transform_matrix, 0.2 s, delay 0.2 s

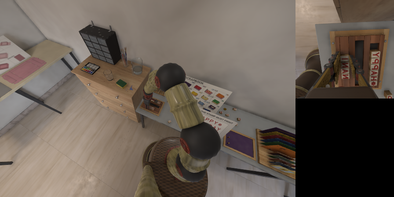R 489 250 44, -1 0 -100, 95 -33 -1, 25. Base. Camera 44 203 960, 50 6 -86, 12 -99 0
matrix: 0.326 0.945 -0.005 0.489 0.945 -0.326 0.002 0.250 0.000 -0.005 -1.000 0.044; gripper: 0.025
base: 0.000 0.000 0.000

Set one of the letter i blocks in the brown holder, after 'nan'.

matrix: 0.326 0.945 -0.014 0.488 0.945 -0.326 0.000 0.250 -0.005 -0.013 -1.000 0.043; gripper: 0.040
